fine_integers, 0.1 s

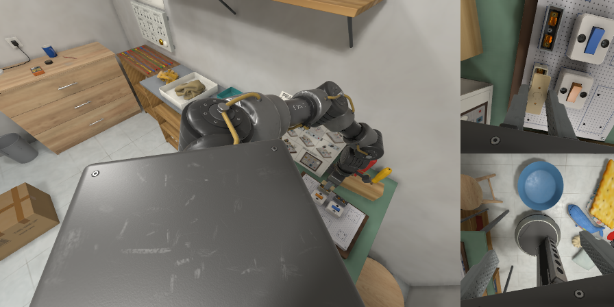R 311 -402 544, -1 0 -100, -64 -77 0, 110. L 577 368 100, 0 1 -100, -83 -56 0, 24. Base. Head 80 52. Camera 65 72 822, 11 60 -79, 98 -17 0
31109,-40163,54387,-29508,10766,89,11000,57659,36841,10042,-27682,14724,119,2420,0,0,0,13950,9106

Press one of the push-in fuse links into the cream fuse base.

30968,-39979,54480,-29510,10769,77,11000,57657,36927,9227,-27662,14717,35,14,4,3,3,13950,9105
